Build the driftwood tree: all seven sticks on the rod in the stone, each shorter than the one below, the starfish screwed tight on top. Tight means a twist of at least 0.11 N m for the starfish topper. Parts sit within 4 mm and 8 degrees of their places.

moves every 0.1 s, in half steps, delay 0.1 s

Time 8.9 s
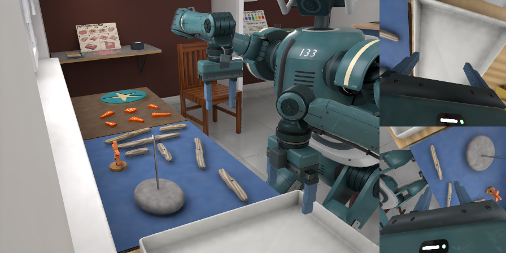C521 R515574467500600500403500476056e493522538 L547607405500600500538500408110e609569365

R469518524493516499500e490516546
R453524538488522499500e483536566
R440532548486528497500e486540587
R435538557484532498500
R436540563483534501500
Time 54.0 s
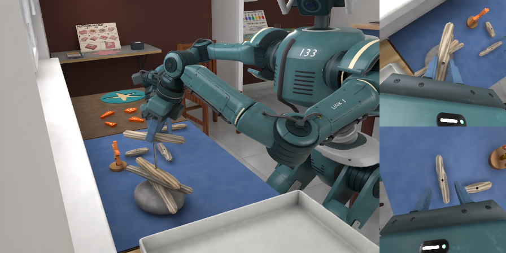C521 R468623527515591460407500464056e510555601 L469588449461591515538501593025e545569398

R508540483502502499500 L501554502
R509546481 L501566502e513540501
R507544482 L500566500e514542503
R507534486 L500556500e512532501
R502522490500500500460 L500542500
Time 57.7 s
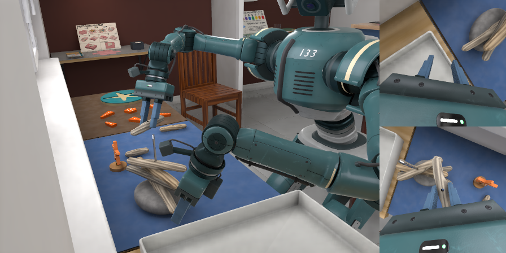C521 R463587472476590465418500557025e491537565 L488611399461591515538501592044e581579373

R513458431500536500500
R518464431500536500500
R522468431500538500500
R531476432500538500500
R539484435498536501500
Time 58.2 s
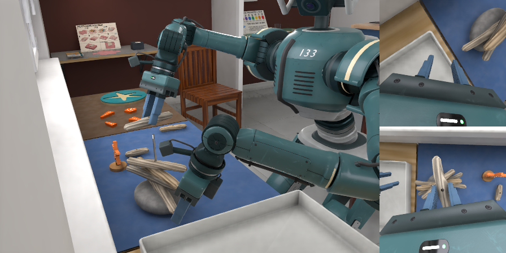C521 R468578453466591475442500581025e491529541 L487611399461591515538501592044e580579373

R541498449498530501500
R539510463500526500500e515486445
R526518480500518500500e512492462
R514518492500512500500
R504510500
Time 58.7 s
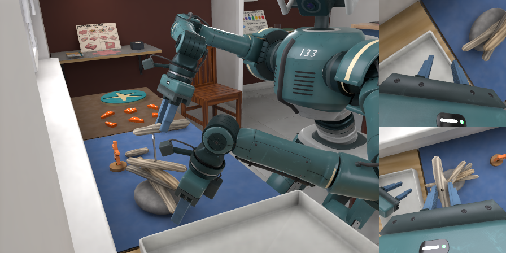C521 R476580444461590483460500592025e494526529 L488611399461591515538501592044e580579373

R503504501
hold
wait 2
R493500503
R484500509
R474500516
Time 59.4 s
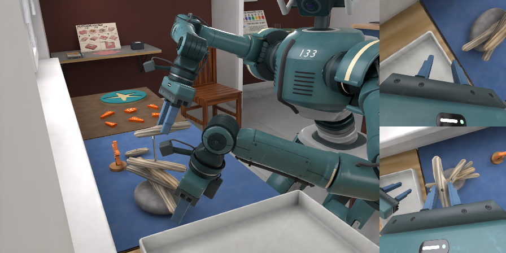C521 R475581445461590483460500592025e493526529 L488611399461591515538501592044e580579373

R469502518
R472504517
R481506511
R490508507
R496510502
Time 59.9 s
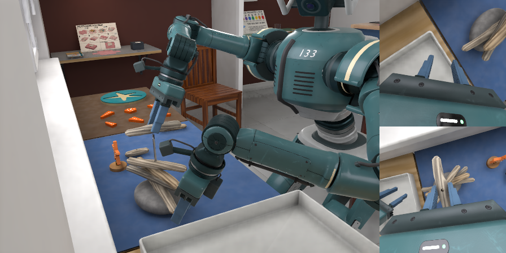C521 R469582449461590483460500592025e492528533 L488611399461591515538501592044e580579373

R500512500
R502516499
R502520499
R500518500
R500512500
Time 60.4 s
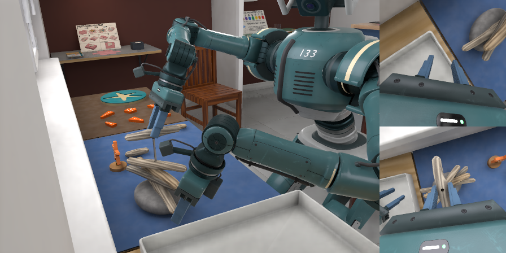C521 R469586449461590483460500592025e492530533 L488611399461591515538501592044e580579373

hold
hold
hold
R500510500
R500524500
R500544500
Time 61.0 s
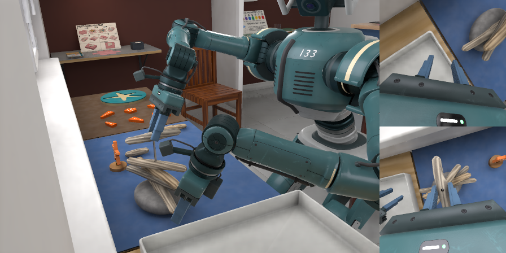C521 R469589449461590483460500592025e491531533 L488611399461591515538501592044e580579373

R500558500
R500558500
R500548500
R499530498
R500516500
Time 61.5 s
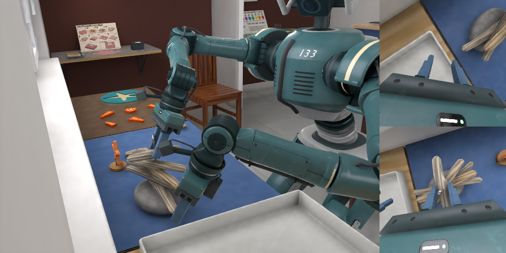C521 R469602449461590483460500592025e490538532 L487611399461591515538501592044e580579373

R500504500500502500500
R500502500500502500519
hold
hold
hold
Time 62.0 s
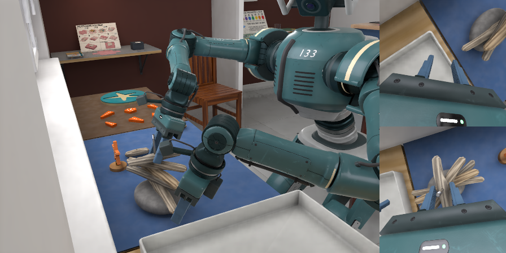C521 R469603449461590483461500592042e490538531 L487611399461591515538501592044e580579373

hold
hold
R505490502
R511478504
R517458508
R520444515500500500511
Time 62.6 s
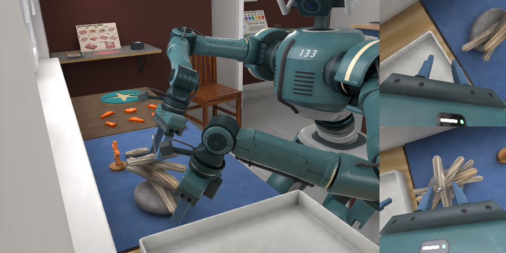C521 R471598450461590483461500592044e490535533 L487611399461591515538501592044e580579373

R510448542e501464543
R491462569
R476484589
R468500597502502499500
R469510599
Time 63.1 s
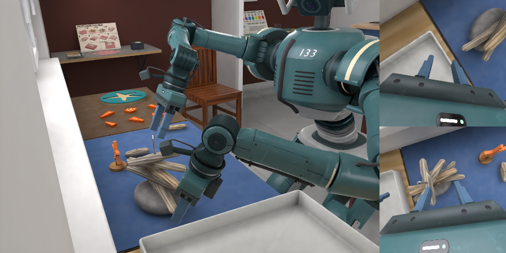C521 R469590468461590483462500592055e490531551 L487611399461591515538501592044e580579373

R472514600500502500500
R476516600500502500500e516512596
R479518601e523512593
R482518599502502499500e529514590
R485520600500502500500
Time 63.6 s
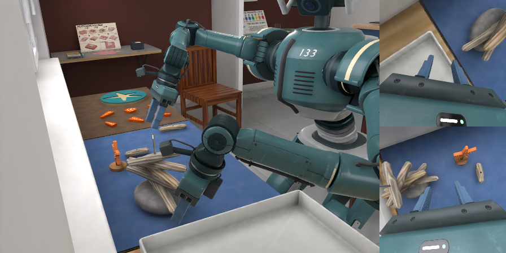C521 R463595495461591484463500593055e495535577 L488611399461591515538501592044e580579373

R488522601500502500500
R493524604
R498524601502504499500
R500524600
R505526601
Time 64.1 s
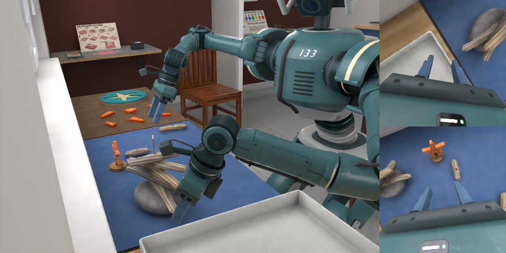C521 R462601522460591485465500594055e509543600 L488611399461591515538501592044e580579373

R507526602500502500500
R514526601
R516526600500502500500
R519528599
R523528597502502499500
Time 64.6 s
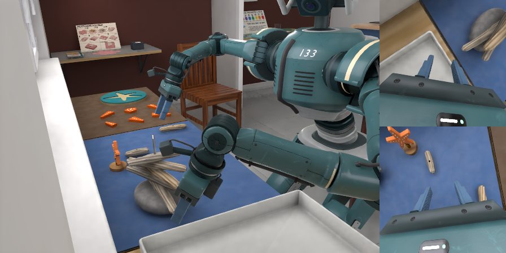C521 R466608548460590485466501594055e532553617 L488611399461591515538501592044e580579373

R527528597502504499500e596534534
R531528596e600534528
R534532592e600534519
R537532589500502500500
R535530579
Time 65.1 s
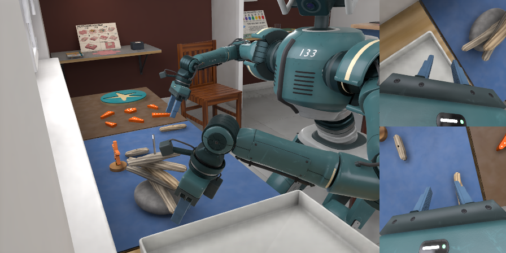C521 R475616573460590486468501595055e559561623 L487611399461591515538501592044e580579373

R531528565
R520524541502502499500
R510520522
R504512509
hold
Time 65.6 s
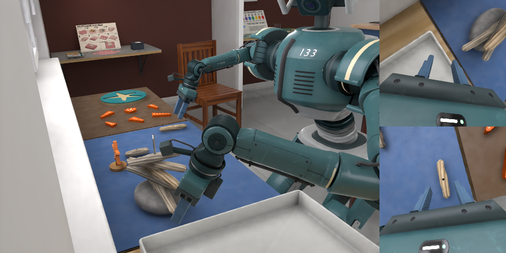C521 R480621583460591487469500595055e569562623 L487611399461591515538501592044e580579373

hold
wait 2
R496506500
R490514498
R485528496e480506500
R482540493
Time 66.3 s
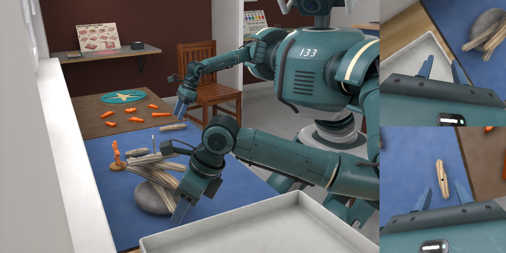C521 R479623583460591487469500595055e566562624 L488611399461591515538501592044e580579373

R480544494
R482542493500498500500
R485532496
R490520498
R495510498
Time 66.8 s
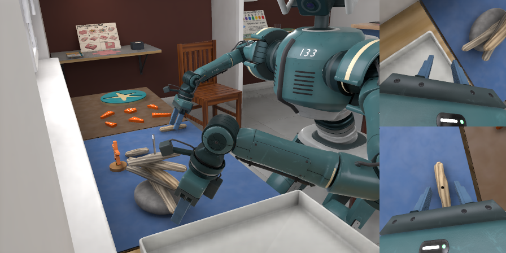C521 R474634581460591486468500595055e559561623 L487611399461591515538501592044e580579373

hold
hold
R500498500500500500460
R500498500500500500460
R500500500500500500460
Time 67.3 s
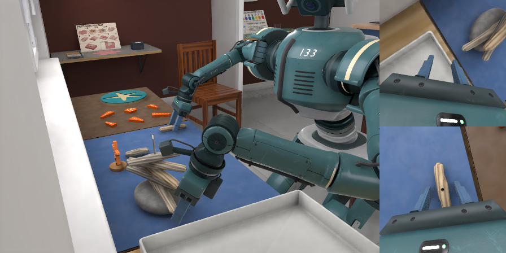C521 R474634581460591486468500595049e558561623 L488611399461591515538501592044e580579373

R500500500500500500467
hold
R500500500
hold
hold
